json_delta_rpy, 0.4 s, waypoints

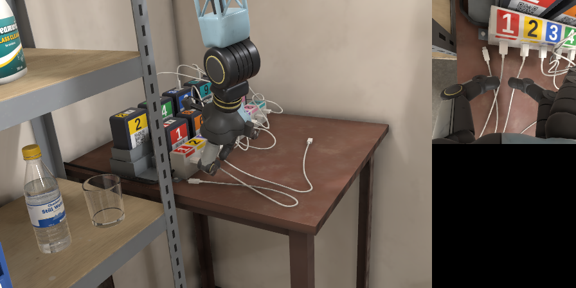R 637 -39 47, 32 -28 -91, -12 -96 25, 15, tips 0 -20 158, 30 125 157, 0 18 160, -30 121 160. Base. Camera 191 822 484, 43 -82 -37, -90 -43 -9

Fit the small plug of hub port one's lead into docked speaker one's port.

{"arm": {"position": {"x": 3.4, "y": 0.3, "z": -23.3}, "rotation": {"roll": -0.9, "pitch": 4.5, "yaw": -0.5}, "thumb": {"thumb_x": 0.0, "thumb_y": 0.0, "thumb_z": 0.6}, "index": {"index_x": 0.0, "index_y": -0.1, "index_z": 0.2}, "middle": {"middle_x": 0.0, "middle_y": 0.3, "middle_z": 0.2}, "ring": {"ring_x": 0.0, "ring_y": 2.1, "ring_z": -2.2}}, "base": {"forward": 0.1, "left": 0.0, "turn_left": 0.0}}
